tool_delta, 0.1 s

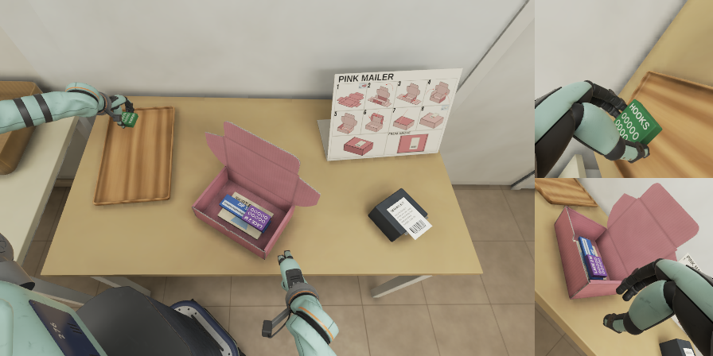R 68 734 157, -3 98 20, -14 -20 97, 30, tips 12 18 105, 18 61 105, 4 61 105. L -434 770 656, 0 100 0, -18 0 -98, 45, tips 13 -8 105, 18 -65 105, 3 -65 106. Base. Camera 897, 3 87 49, 100 -4 0

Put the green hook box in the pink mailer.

R500500500t500500500i500500500m500500500 L545529499500500509485t501487499i500509499m500506499 B500500500
